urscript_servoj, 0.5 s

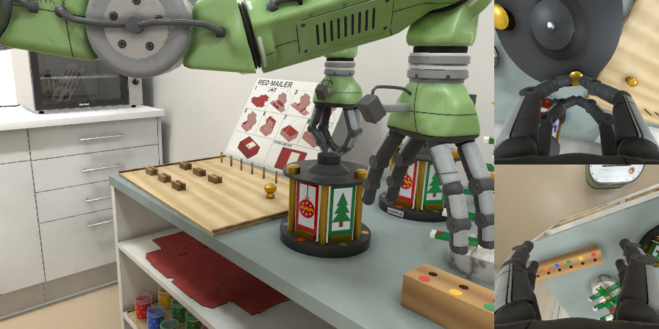R joints 18 -17 86 37 129 135 21, 483 -332 176, 0 0 -100, 0 100 0, 126, tips 18 -74 147, 18 74 147, -18 74 147, -18 -74 147. L joints -15 22 58 16 41 -119 -1, 605 56 160, 0 -1 -100, -56 83 0, 10, tips 19 10 144, 18 -15 145, -18 -5 145, -18 5 145. Torso joints 818. Base. Camera 135 -702 353, 33 91 -25, 94 -34 1
servoj([0.3208, -0.2953, 1.4984, 0.6538, 2.2586, 2.3609, 0.3675]) # right
rq_move(0) # right
set_thumb([0.018, -0.074, 0.147]) # right
set_index([0.018, 0.074, 0.147]) # right
set_middle([-0.018, 0.074, 0.147]) # right
set_ring([-0.018, -0.074, 0.147]) # right
servoj([-0.2602, 0.3899, 1.0052, 0.2841, 0.7069, -2.0703, -0.0100]) # left
rq_move(236) # left
set_thumb([0.019, 0.010, 0.144]) # left
set_index([0.018, -0.015, 0.145]) # left
set_middle([-0.018, -0.005, 0.145]) # left
set_ring([-0.018, 0.005, 0.145]) # left
set_torso([0.818])
set_base([0.000, 0.000, 0.0000])

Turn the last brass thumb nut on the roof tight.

servoj([0.3204, -0.2910, 1.4977, 0.6503, 2.2576, 2.3623, 0.3670]) # right
servoj([-0.2713, 0.4092, 0.9345, 0.3373, 0.7078, -2.0739, -0.3747]) # left
rq_move(255) # left
set_thumb([0.018, -0.010, 0.132]) # left
set_index([0.018, 0.017, 0.126]) # left
set_middle([-0.018, 0.028, 0.123]) # left
set_ring([-0.018, -0.029, 0.122]) # left
set_base([0.000, 0.000, 0.0003])
